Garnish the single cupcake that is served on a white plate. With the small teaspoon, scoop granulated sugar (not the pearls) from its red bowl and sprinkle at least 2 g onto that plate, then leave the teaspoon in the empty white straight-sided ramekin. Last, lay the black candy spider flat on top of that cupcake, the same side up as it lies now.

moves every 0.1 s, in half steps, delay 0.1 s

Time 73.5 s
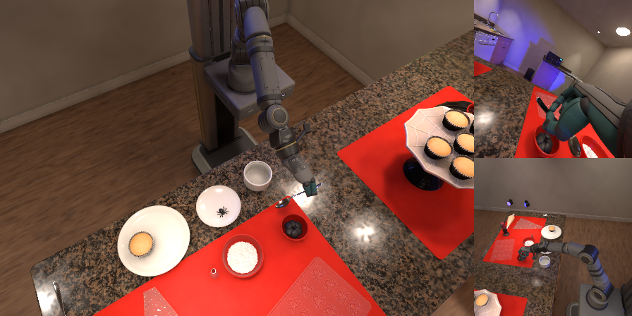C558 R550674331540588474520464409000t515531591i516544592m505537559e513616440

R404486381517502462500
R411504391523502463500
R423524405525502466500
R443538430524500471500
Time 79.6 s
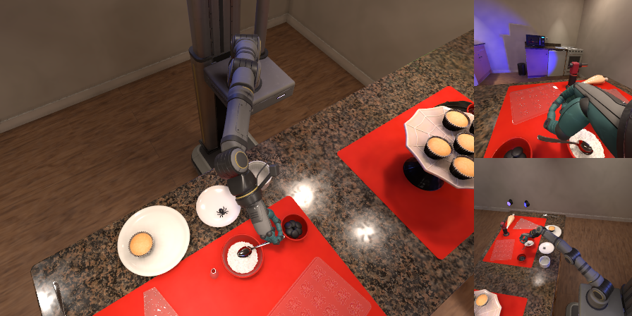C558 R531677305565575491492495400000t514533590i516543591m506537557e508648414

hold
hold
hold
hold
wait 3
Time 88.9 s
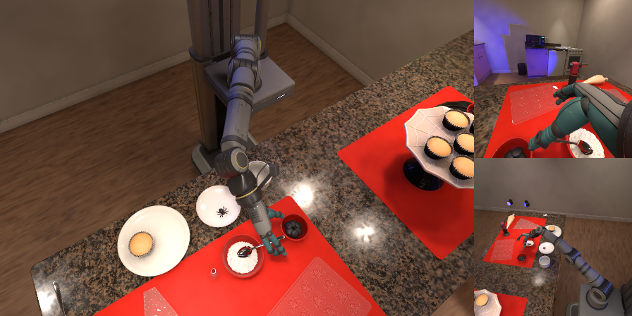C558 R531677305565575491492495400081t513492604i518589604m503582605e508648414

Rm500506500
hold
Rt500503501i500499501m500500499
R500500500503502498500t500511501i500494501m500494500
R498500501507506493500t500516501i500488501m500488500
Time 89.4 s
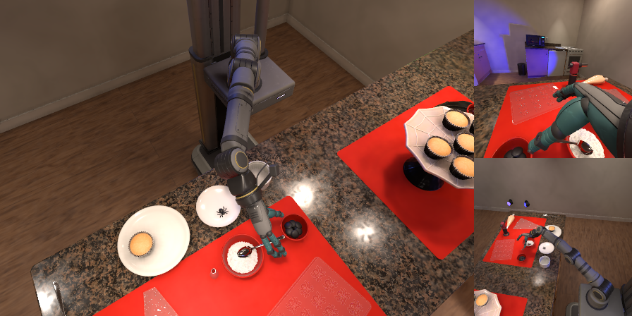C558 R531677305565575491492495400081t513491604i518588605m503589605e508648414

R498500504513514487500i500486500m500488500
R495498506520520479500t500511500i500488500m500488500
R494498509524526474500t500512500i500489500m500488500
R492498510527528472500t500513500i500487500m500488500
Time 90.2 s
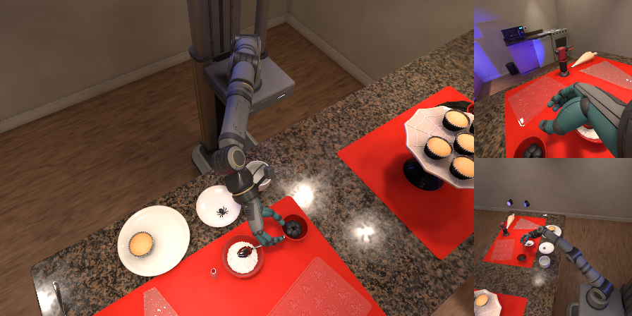C558 R529676307579560490472521406025t513521605i518558605m504560605e508644415

R494500509528530471500t500501500i500498500m500496500
R494502509528530471500t501512497i500491498m500494499
R495502511528530471500t501500500i500499500m500499500
R493504512528530471500t500501500i500499500m500499500
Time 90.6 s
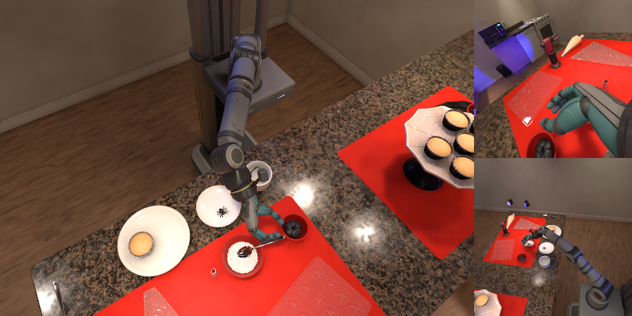C558 R528676309586549484462540417015t513527603i518553604m504556605e509641417

R493504512528530471500t501510497i500494499m500496499
R493504512530530472500t499499500i500501500m500498500
R493504512530532472500t499497501i500502501
R493504512528532474500
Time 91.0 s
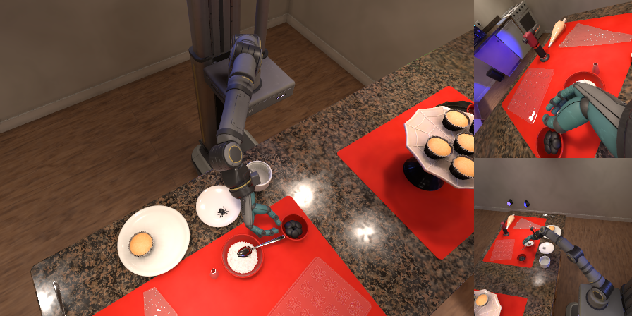C558 R528677310590538477457559431011t513529603i518552604m504554605e509639418

R495504513528532474500
R495506513528532474500
R495506513528532474500
R495506513528532474500
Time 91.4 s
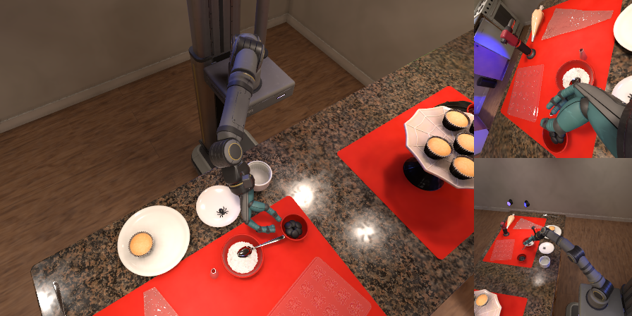C558 R527677312589529466457574449019t512524605i518555606m503555605e510636420

R495506513529532475500
R495506511529532475500
R495508511529534475500
R498508511529534475500
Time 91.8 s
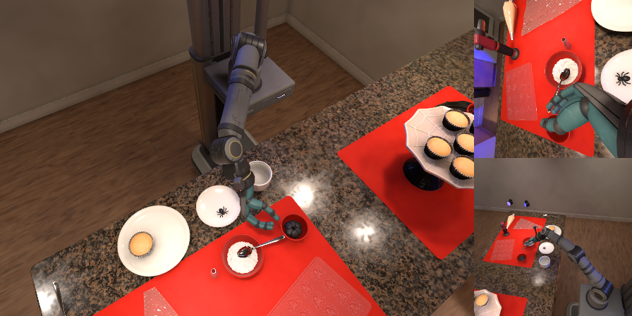C558 R526678313587523456460585466019t512524605i518555606m503555605e511633421

R498506511529534475500
R498506511529534475500
R498510511529534475500
R498512508529534475500
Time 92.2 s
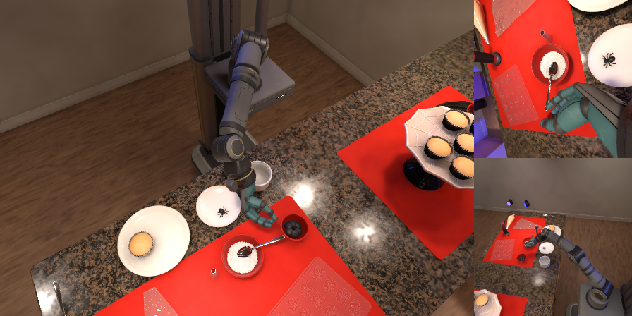C558 R525679315579519442469595490019t512524605i518555606m503555605e513632423

R498512508529534475500
R500514507529534478500
R500516507529534478500
R502516506529536478500
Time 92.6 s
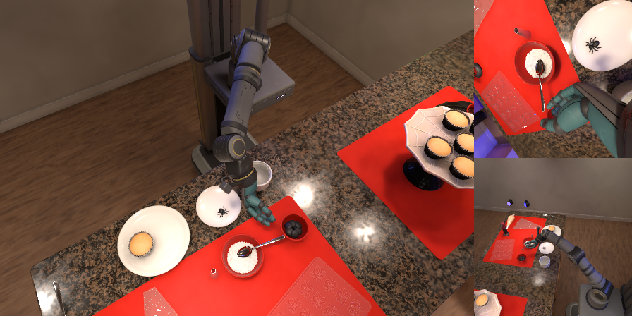C558 R524681316570519431482598509019t512524605i518555606m503555605e514631423

R501518504529536478500
R502518503529536478500
R502520503529536478500
R502518503530536480500
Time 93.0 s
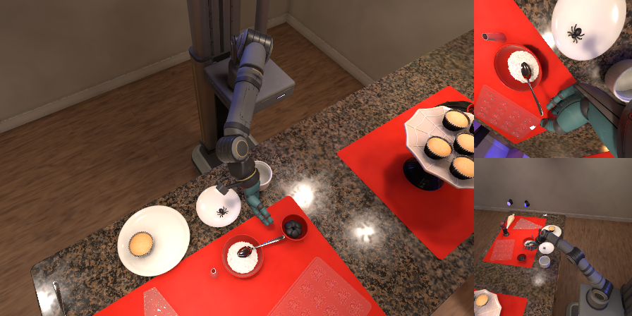C558 R524684316558523422498596526019t512524605i518555606m503555605e515632423

R502516503525530483500
R501512502520524486500
R501508502513516491500
hold
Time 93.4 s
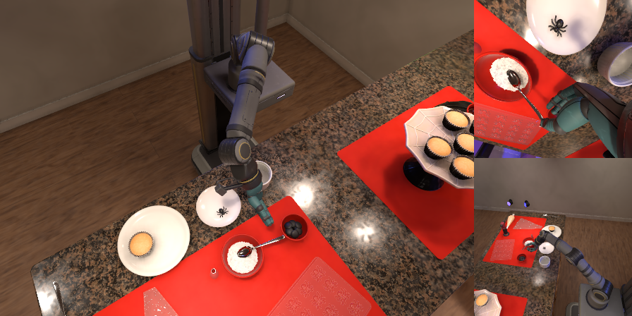C558 R524687316547529417512592538019t512524605i518555606m503555605e517633422

hold
hold
hold
hold
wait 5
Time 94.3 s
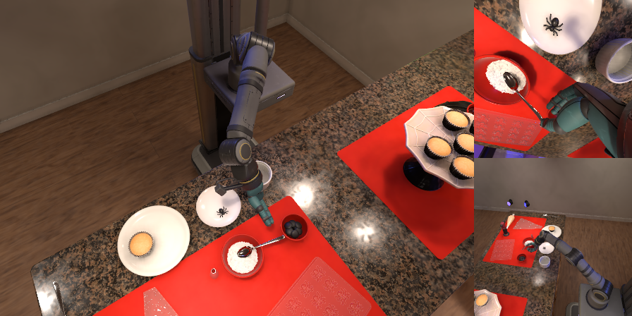C558 R524687317545530416514591540019t512524605i518555606m503555605e517633422

hold
R504508495496504498500
R506518491492506496500
R511530485488510493500
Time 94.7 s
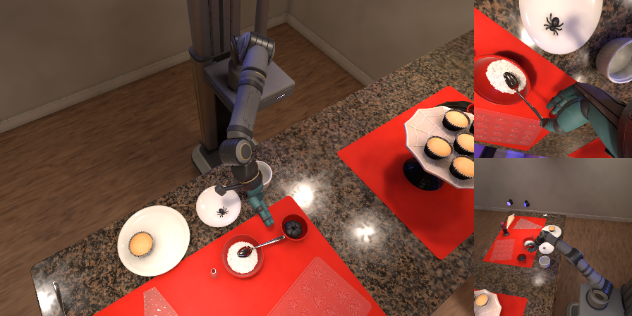C558 R524688316545529415515591539019t512524605i518555606m503555605e517633422

R514536481485512493500
R516534477485512493500
R515528475489510495500
R513518477493506497500
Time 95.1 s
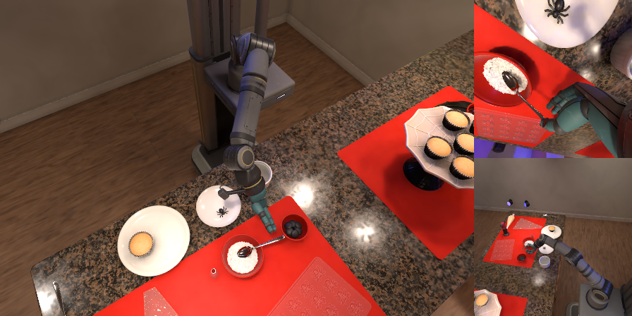C558 R526693313541521411520593531019t512524605i518555606m503555605e517634421

R512510475
R511506478
R508504480
R505502487
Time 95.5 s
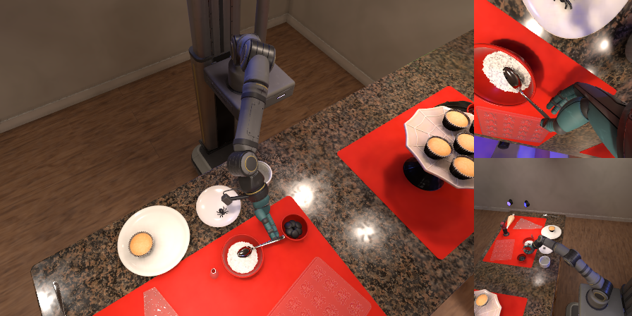C558 R528695309539519410521593529019t512524605i518555606m503555605e518637419

hold
hold
hold
hold
R500500500
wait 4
